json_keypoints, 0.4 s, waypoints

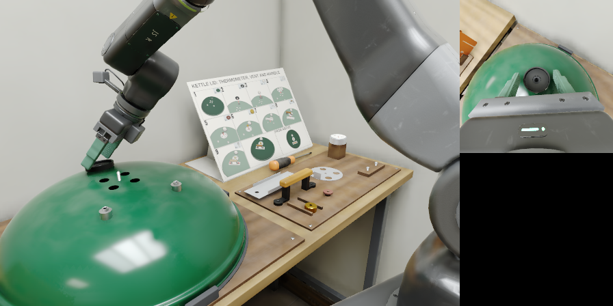R 640 328 153, 28 56 -78, 83 -55 -10, 69. Camera -78 359 410, 84 -40 -36, -44 -90 -2
{"arm": {"points": [606.1, 260.8, 246.4, 602.6, 352.5, 157.1, 676.6, 303.0, 148.1]}}

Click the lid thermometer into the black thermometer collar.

{"arm": {"points": [622.1, 229.7, 288.5, 618.0, 307.6, 186.9, 698.0, 268.0, 192.7]}}
